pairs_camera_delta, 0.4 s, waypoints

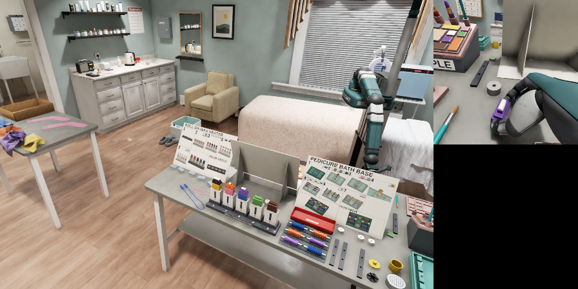R 922 315 1456, 37 93 0, -75 30 -59, 24, tips 15 19 124, 15 74 125, 6 44 68. Base. Camera 958, 1 -89 -46

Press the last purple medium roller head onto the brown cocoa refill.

position x=+0 y=-11 z=-6 grip=-15 thumb thumb_x=+2 thumb_y=+26 thumb_z=-7 index index_x=+3 index_y=-26 index_z=-7 middle middle_x=+0 middle_y=+0 middle_z=-3 | base forward=+0 left=+0 turn_left=+0.0
